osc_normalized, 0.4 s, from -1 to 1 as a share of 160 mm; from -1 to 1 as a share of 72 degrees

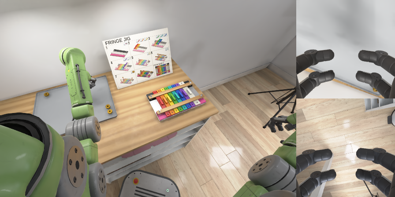R 423 -484 118, 0 0 -100, 91 42 0, 34, tips 18 -26 130, 18 23 130, -18 23 130, -18 -23 130. L 486 489 87, 9 25 -96, -94 33 0, 34, tips 18 25 131, 18 -24 131, -18 -25 131, -18 24 130. Base. Camera 104 17 648, 58 14 -81, 24 -97 0

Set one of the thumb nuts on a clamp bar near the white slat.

[0.000, 0.002, 0.001, 0.000, 0.000, 0.000, 0.47, 0.000, 0.000, 0.000, 0.000, 0.007, 0.001, 0.000, 0.007, 0.001, 0.000, -0.008, 0.003, -0.089, 0.710, 0.001, 0.038, -0.019, -0.155, 0.46, 0.000, 0.000, 0.000, 0.000, 0.000, 0.000, 0.000, 0.000, 0.000, 0.000, 0.000, 0.000, 0.000, 0.000, 0.000]
